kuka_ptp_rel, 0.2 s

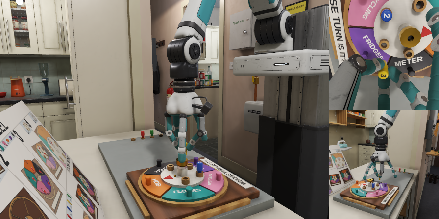R joints -17 44 107 -1 28 68, 541 145 120, 0 -1 -100, 63 -77 1, 10, tips 0 -13 146, 89 -29 145, 7 10 147, -8 11 146, -89 -29 145. Torso joints 838. Base. Camera 827 670 319, -39 -90 -16, -92 40 -3

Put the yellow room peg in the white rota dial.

PTP_REL {A1 -2.00, A2 1.66, A3 -1.35, A4 0.04, A5 -0.31, A6 1.96}
GRIP(0.0)
